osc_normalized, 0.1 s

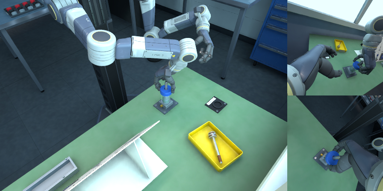R 467 -21 110, 17 4 -99, -96 -23 -17, 50, tips 14 13 125, 24 78 126, 7 78 126, -10 40 66, -21 39 59. L 471 171 187, 0 -82 -57, -100 1 0, 58, tips 15 -10 124, 24 -83 125, 7 -83 125, -10 -40 66, -21 -39 60. Base. Camera 901 -481 751, -54 41 -73, 66 75 -7

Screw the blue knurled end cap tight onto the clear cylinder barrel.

[0.000, 0.000, 0.000, -0.004, 0.002, -0.309, 0.32, 0.007, 0.066, -0.022, -0.005, -0.035, -0.007, -0.001, -0.032, -0.011, 0.000, 0.000, 0.000, 0.003, 0.000, -0.007, 0.000, 0.000, 0.000, 0.000, 0.000, 0.000, -0.20, 0.000, 0.000, 0.000, 0.000, 0.000, 0.000, 0.000, 0.000, 0.000, 0.000, 0.000, 0.000, 0.000, 0.000, 0.000, 0.000, 0.000, 0.000]
